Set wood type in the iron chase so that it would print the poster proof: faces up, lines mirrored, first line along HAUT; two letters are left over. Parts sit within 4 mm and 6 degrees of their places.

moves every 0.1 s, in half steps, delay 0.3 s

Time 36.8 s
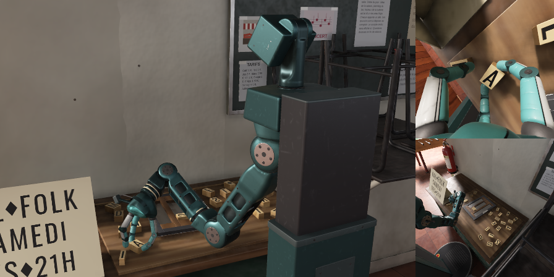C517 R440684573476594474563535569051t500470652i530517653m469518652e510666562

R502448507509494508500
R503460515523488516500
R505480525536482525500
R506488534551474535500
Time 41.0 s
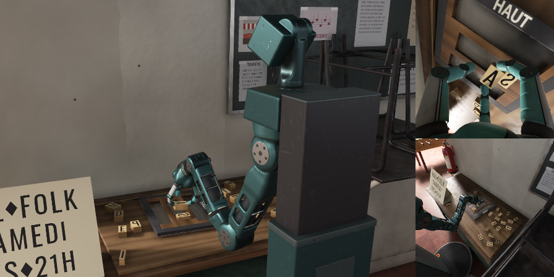C517 R473674636478593530527536411050t500470652i530517653m469518652e521670563

R503512500
R503506500
R501502498502500494500
R498502499503500487500
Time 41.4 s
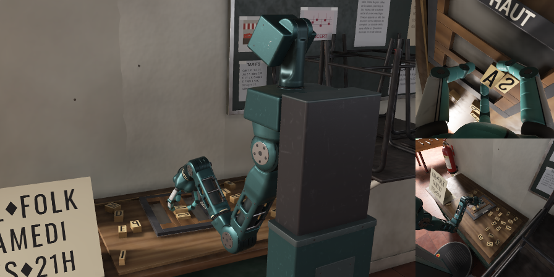C517 R473678636477593528528534410050t500470652i530517653m469518652e523671562

R496504499504500485500
R495506496506500484500
R497508495
R498506496
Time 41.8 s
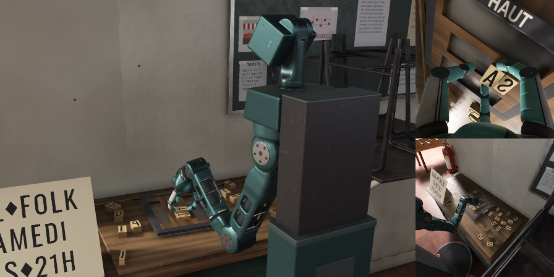C517 R474679636482594530530534411050t500470652i530517653m469518652e522671561

R500504497
R501502496
Rt500498500i497498499m503498499
Rt500495501i501500500m500500499
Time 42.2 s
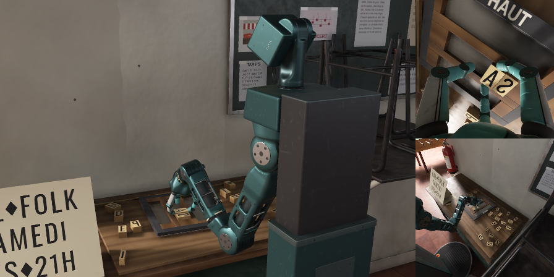C517 R473681635488594532531534411050t500470652i530517653m469518653e521671560

Rt500492501i503502500m498501500
Rm498501500
Ri503502500
Ri503502500m499501500
